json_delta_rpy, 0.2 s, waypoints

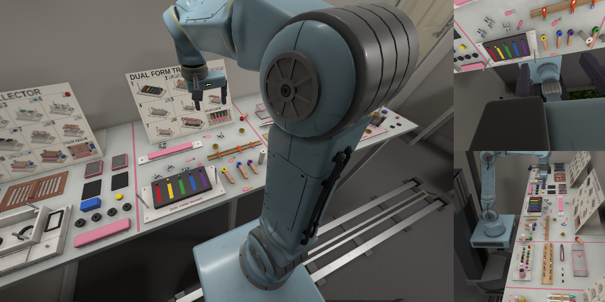R 443 64 275, 0 0 -100, 0 -100 0, 72. Base. Camera 12 154 557, 61 -26 -75, -38 -92 0

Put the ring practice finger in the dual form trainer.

{"arm": {"position": {"x": 0.0, "y": 0.0, "z": -23.0}}}
